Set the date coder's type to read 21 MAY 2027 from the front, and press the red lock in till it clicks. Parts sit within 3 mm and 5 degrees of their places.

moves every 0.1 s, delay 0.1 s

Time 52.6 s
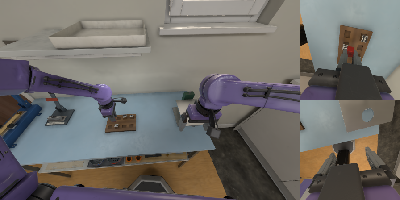C547 R545597302500600500600500502094e612525254 L445631335501600500493500600019e415518281

L423500507e459513482
L423500508e462515483
L423501508e464516484
L422501508e467518485
L422501508e469519487
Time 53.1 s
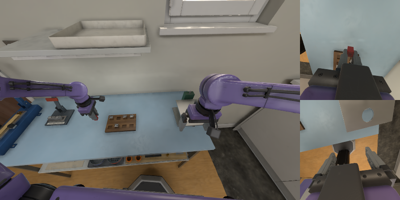C547 R545597302500600500600500502094e612525254 L412631338501600500493500600019e398524274

L422501508e472521488
L423500508e474523490
L423500508500501501500e476524493
L422500508e478526496
L423501508e481527500
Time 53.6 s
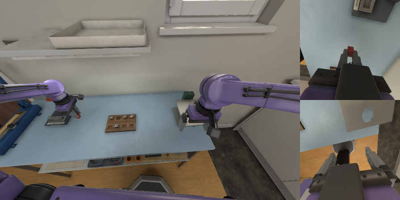C547 R545597302500600500600500502094e612525254 L382631341501600500494500600019e387532270

L426504508e484529504
L432507507e487529508
L445512506e491527510
L461515504
L477513502
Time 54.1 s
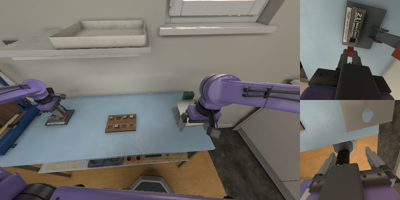C547 R545597302500600500600500502094e612525254 L356634344501600499494501600019e380543271

hold
hold
hold
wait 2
L499502501
L498504501
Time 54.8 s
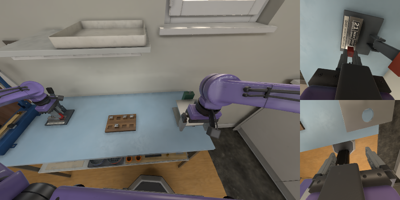C547 R545597302500600500600500502094e612525254 L352636344500600500494500600019e379547273

L498506501
L498507500
L498507500
L499507500
L500507500
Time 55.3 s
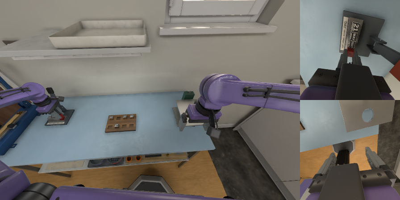C547 R545597302500600500600500502094e612525254 L351639344500600500494500600019e379548274

L500507500
L500507500
L500507500
L500508500
L499508500
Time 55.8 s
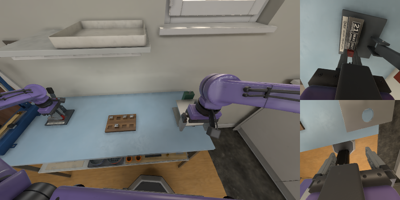C547 R545597302500600500600500502094e612525254 L351642345500600500494500600019e379549275

L499509500
L499511500
hold
L499511500
hold
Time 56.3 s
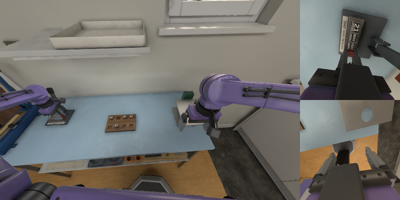C547 R545597302500600500600500502094e611525255 L351642345500600500494500600019e379550276

hold
L499505500
L500501500500499500521
L500500500
hold
L500497500500500500500
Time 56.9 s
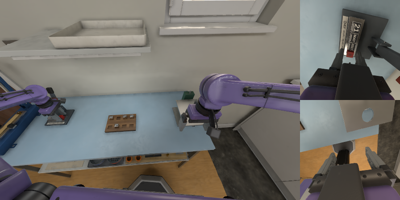C547 R545597302500600500600500502094e612525254 L352642344500600500493500600040e380550275

L501495499
L500487499e498496494
L498477497e497492489
L493469483
L487468467
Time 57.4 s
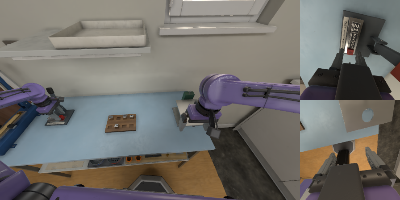C547 R545597302500600500600500502094e612525254 L351638344500600500493500600040e379548273

L483475452e495474459
L480485445e502469464
L481492448e508469474
L483496457e509475483
L489497472e507484490
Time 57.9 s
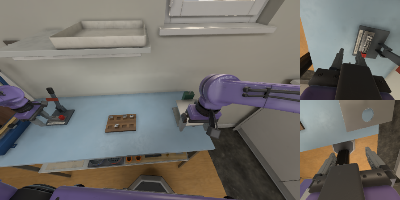C547 R545597302500600500600500502094e612525255 L345630329500600501494499600040e378539260

Le504492496
hold
L499500498
hold
hold
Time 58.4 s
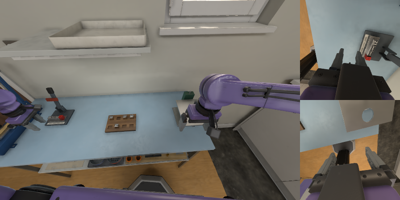C547 R545597302500600500600500502094e612525254 L343630322500600500493500600040e380535258

L500500499
hold
hold
hold
hold
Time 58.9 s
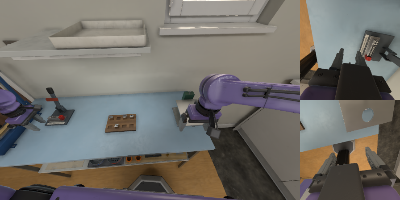C547 R545597302500600500600500502094e612525254 L343630321500600500493500600040e380535258

done
